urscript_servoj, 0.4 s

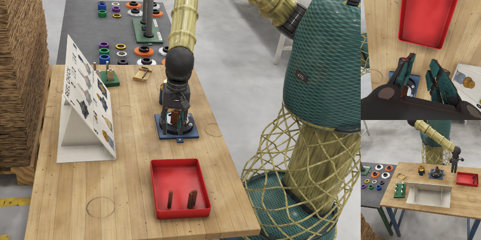R joints 125 15 47 96 -54 -59 -7, 759 11 146, 1 1 -100, 90 -43 0, 37. Torso joints 602. Camera 1306 866 906, -45 -67 -58, -86 50 10
servoj([2.1832, 0.2667, 0.8153, 1.6724, -0.9478, -1.0248, -0.1240])
rq_move(170)
set_torso([0.602])

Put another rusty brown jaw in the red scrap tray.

servoj([2.3215, 0.3968, 0.6762, 1.8958, -0.9595, -0.9366, 0.1935])
rq_move(164)
